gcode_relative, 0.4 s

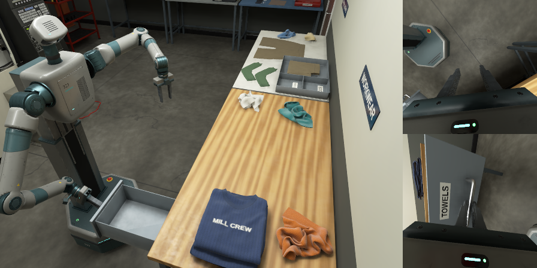R 328 -275 681, 87 0 -49, -49 0 -87, 12. L 397 449 987, 0 0 -100, 50 87 0, 60. Base. Camera 1147 -935 1941, -26 73 -63, 95 33 -2

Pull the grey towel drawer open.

T1 G91 G1 X-7.8 Y0.0 Z0.0 A0.0 B0.0 C0.0 S0.0
